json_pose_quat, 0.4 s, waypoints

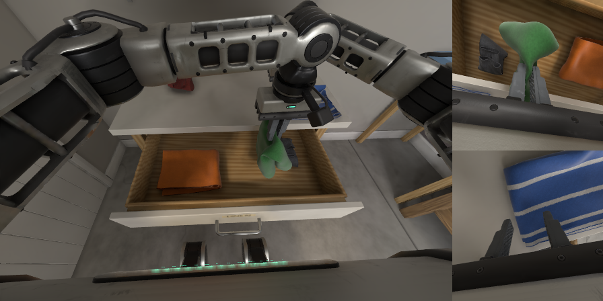R 580 -220 865, 20 -16 -97, -4 -99 16, 48. L 371 -136 889, 0 0 -100, -3 100 0, 9. Base. Head -3 54. Camera 112 -4 1191, 58 -3 -81, -5 -100 0
{"right": {"position": [0.580, -0.220, 0.865], "rotation": [0.079, 0.991, -0.011, 0.104], "gripper": 0.048}, "left": {"position": [0.371, -0.136, 0.889], "rotation": [0.002, -0.015, 1.000, -0.002], "gripper": 0.009}, "base": [0.000, 0.000, 0.000], "head": [-0.051, 0.949]}

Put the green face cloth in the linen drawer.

{"left": {"position": [0.362, -0.170, 0.833], "rotation": [0.004, 0.004, 1.000, -0.002], "gripper": 0.005}, "head": [-0.052, 0.949]}
